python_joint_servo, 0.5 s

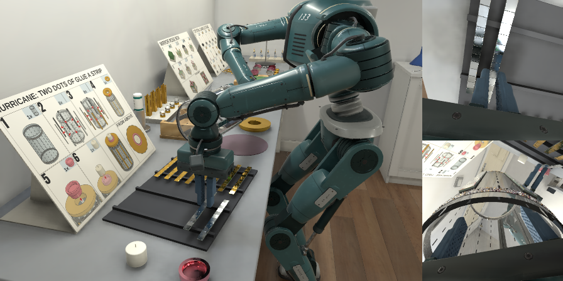R joints 84 -9 -120 100 -31 -58 -96, 369 267 157, 50 87 -1, -67 38 -63, 82. L joints 99 85 -117 90 -89 72 -104, 384 530 41, 0 0 -100, 94 -33 0, 12. Torso joints 369. Base. Camera 332 1167 459, 6 -92 -40, -100 -6 0
right.servo_j([1.467, -0.154, -2.100, 1.743, -0.536, -1.005, -1.683])
right.gripper.move(0.082)
left.servo_j([1.735, 1.476, -2.049, 1.574, -1.558, 1.258, -1.813])
left.gripper.move(0.012)
torso.move(0.369)
base.move(0.000, 0.000, 0.000)

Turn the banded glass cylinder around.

right.servo_j([1.458, -0.153, -2.103, 1.738, -0.558, -1.013, -1.675])
right.gripper.move(0.110)
left.servo_j([1.962, 1.455, -1.928, 1.676, -1.526, 1.602, -1.723])
left.gripper.move(0.007)
torso.move(0.370)
base.move(0.000, 0.000, 0.001)
